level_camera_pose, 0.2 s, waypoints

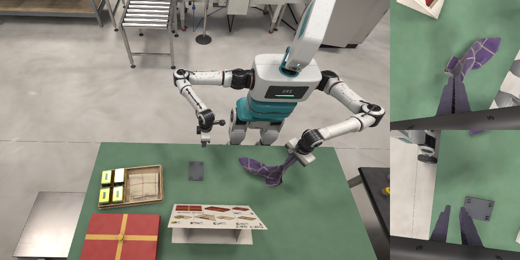R 72 1046 572, 0 100 0, 0 0 -100, 22. L 494 994 420, -5 100 -5, -50 2 86, 2. Base. Camera 2017, 2 84 53, 100 -2 0
R518761393500600500500500400022 L624749355495600495450502586002 B500500500

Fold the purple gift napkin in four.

L634758352497600497450501586005
